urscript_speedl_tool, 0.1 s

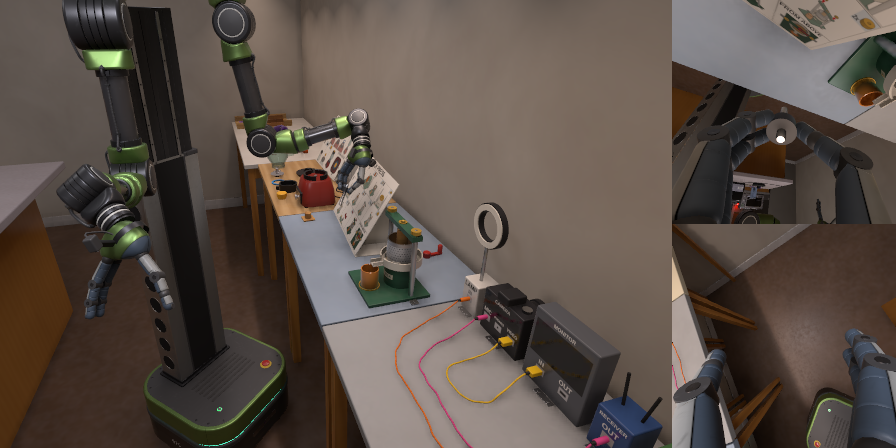R -373 453 614, 12 86 -50, -98 19 9, 126, tips 0 -75 146, 12 74 147, -12 74 147. L 36 500 1339, -38 88 -27, 59 1 -81, 22, tips 0 20 145, 12 -19 146, -12 -20 147. Base. Camera 745, 0 43 90, 100 0 0

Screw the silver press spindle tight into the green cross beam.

speedl(in_tool([0.000, 0.000, 0.000, 0.00, 0.00, 0.00]), a=5) # right
rq_move(0) # right
set_thumb([0.000, 0.000, 0.000]) # right
set_index([0.000, 0.000, 0.000]) # right
set_middle([0.000, 0.000, 0.000]) # right
speedl(in_tool([-0.019, 0.225, -0.073, 0.13, 0.51, 0.31]), a=5) # left
rq_move(240) # left
set_thumb([0.000, 0.000, 0.000]) # left
set_index([0.000, 0.000, 0.000]) # left
set_middle([0.000, 0.000, 0.000]) # left
set_base([0.000, 0.000, 0.00])
